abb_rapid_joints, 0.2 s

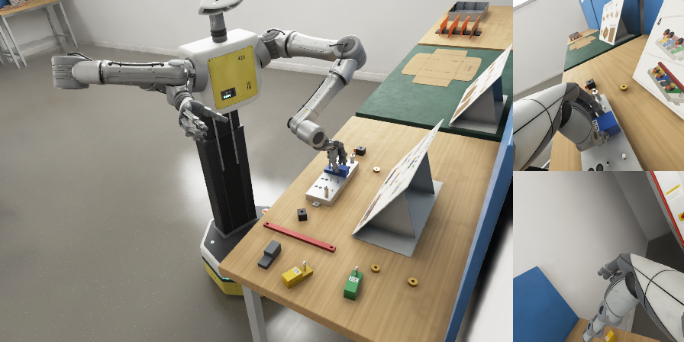R joints -53 114 68 144 -152 70 -11, 529 -325 434, 85 42 -31, 48 -86 17, 104, tips 9 -10 133, 25 112 135, 7 113 135, -11 113 131. L joints 90 32 -107 107 89 -95 -152, 574 149 67, 21 9 -97, 36 -93 -1, 27, tips 15 -29 134, 26 -72 135, 7 -72 135, -11 -46 60. Torso joints 810. Base. Camera 1422 -749 935, -70 43 -57, 58 81 -11
T_ROB_R: MoveAbsJ [-52.9,114.2,68.2,144.3,-151.9,70.4,-11.4], vmax, fine, tool0;
T_ROB_R: g_MoveTo 103.7;
T_ROB_R: Set_thumb [8.8,-9.9,133.1];
T_ROB_R: Set_index [24.9,112.2,134.9];
T_ROB_R: Set_middle [6.5,112.7,135.3];
T_ROB_R: Set_ring [-11.4,113.1,131.4];
T_ROB_L: MoveAbsJ [90.4,32.0,-107.2,106.8,89.2,-95.4,-152.4], vmax, fine, tool0;
T_ROB_L: g_MoveTo 26.7;
T_ROB_L: Set_thumb [15.0,-29.0,134.3];
T_ROB_L: Set_index [26.1,-71.6,135.2];
T_ROB_L: Set_middle [7.0,-72.1,135.3];
T_ROB_L: Set_ring [-11.4,-46.5,60.5];
Set_torso [809.6];
Set_base [0.0,0.0,0.0];

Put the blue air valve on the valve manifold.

T_ROB_R: MoveAbsJ [-52.9,114.1,68.2,144.3,-152.0,70.4,-11.4], vmax, fine, tool0;
T_ROB_L: MoveAbsJ [90.1,31.8,-107.3,106.6,88.8,-95.2,-152.4], vmax, fine, tool0;
T_ROB_L: g_MoveTo 11.4;
T_ROB_L: Set_thumb [16.0,-49.9,128.3];
T_ROB_L: Set_index [24.4,-61.4,132.5];
T_ROB_L: Set_middle [6.2,-61.7,131.5];
T_ROB_L: Set_ring [-11.5,-45.9,60.4];
